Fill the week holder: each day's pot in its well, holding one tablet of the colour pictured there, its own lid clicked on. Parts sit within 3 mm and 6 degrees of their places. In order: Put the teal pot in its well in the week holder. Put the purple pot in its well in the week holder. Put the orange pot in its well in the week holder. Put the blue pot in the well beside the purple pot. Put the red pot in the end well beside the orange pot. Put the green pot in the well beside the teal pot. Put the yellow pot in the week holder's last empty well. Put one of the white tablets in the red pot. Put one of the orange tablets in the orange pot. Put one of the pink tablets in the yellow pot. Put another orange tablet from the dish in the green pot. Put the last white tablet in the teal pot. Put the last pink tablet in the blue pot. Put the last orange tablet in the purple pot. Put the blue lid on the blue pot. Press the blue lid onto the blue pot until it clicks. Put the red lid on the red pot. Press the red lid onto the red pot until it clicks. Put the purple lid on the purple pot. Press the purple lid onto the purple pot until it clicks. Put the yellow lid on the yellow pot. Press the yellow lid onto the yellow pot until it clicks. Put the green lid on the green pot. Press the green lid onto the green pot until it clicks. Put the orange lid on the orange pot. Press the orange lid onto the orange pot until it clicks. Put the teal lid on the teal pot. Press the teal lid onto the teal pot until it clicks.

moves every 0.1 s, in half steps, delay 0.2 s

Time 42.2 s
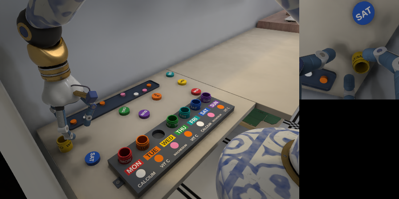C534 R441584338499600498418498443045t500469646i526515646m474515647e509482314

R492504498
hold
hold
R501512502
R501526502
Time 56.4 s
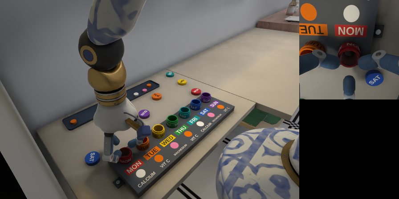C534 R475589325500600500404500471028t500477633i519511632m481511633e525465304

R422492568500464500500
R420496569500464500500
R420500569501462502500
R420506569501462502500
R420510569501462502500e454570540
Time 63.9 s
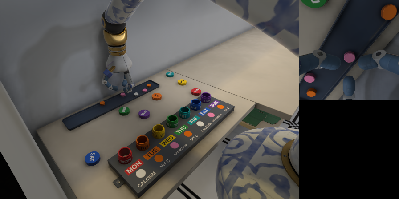C534 R467593401496600504431494572028t500478632i519511632m481511632e512495338

hold
R500510500
R500520500
R500528500
R502530499t500503500i498499500m502499500
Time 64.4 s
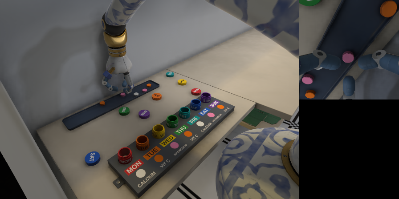C534 R466595402495600506432493573028t500478632i519511632m481511632e512496338

R500522500t500505500i496498500m504498500
R500512500
Rt500504500i496498500m504498500
Ri496498500m504498500
Rt500503500i496498500m504498500
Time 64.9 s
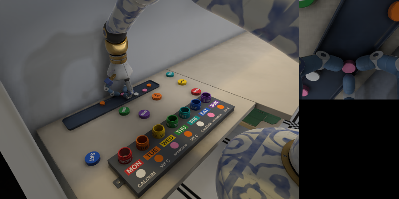C534 R466600401495600506432493573020t500483632i516509632m484509632e511499339

Rt500503500i496497500m504498500
Rt500499500i500499500m501500500
R500496500t500501499i497498498m503498498
R500492500498498501500t500502498i495498496m505497496
R502478496500488500500i496498497
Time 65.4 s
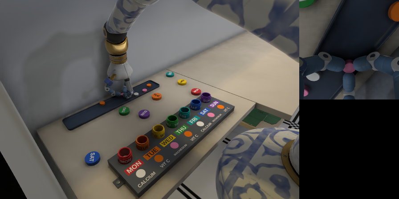C534 R466600401495600506432493573015t500484633i514508633m487508633e511499339

R507464489499478498500t500503498i496498497
R519452467499470498500
R532450445498466497500
R540456425500464496500e528422450
R546470415498464497500e530426446
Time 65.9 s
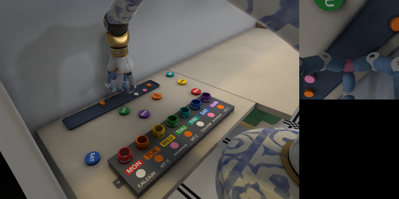C534 R470591395495600504418494557014t500485632i513507632m487507632e515488335

R550484410498462497500
R550494410498460497500
R549500408497460495500
R549502408499460494500
R549502408500462496500
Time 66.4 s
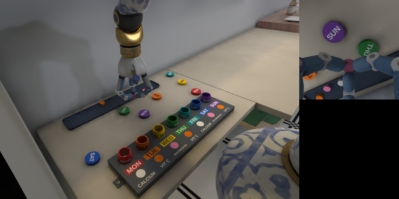C534 R483586371496600502403496525014t500485632i513507632m487507632e525470323

R550502410498462497500
R549502413497464495500
R545504417497466495500
R534504434498468497500
R525502456498472497500
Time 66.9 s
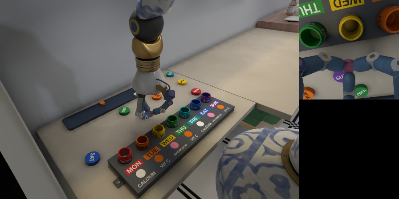C534 R495587350498600501400498494014t500485632i513507632m487507632e533462315

R511502476498484497500
R503500493499494498500
R500500500
hold
R500502500
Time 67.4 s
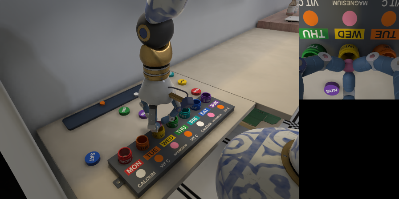C534 R500587342500600500403500477014t500485632i513507632m487507632e537459312

R500510500
R499518503t500503499i497498499m504498498
R499516503t500501499i499499499m501499499
R500510500t500499500i501500500m499500500
R502504499t500498500i501501500m499501500
Rt500497500i502501500m498501500
